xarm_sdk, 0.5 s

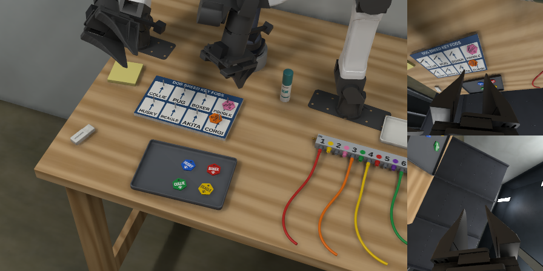R 321 -160 217, 82 57 -10, -26 51 82, 42. L 185 38 110, 29 -12 -95, 41 91 2, 42. Camera 1197 435 1186, -58 -28 -76, -43 90 0
right.set_servo_cartesian([321.1, -160.3, 217.4, 96.7, 34.3, 128.6])
right.set_gripper_position(476)
left.set_servo_cartesian([185.0, 38.0, 110.4, 179.0, 18.3, 155.3])
left.set_gripper_position(476)

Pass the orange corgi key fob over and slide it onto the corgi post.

finish()
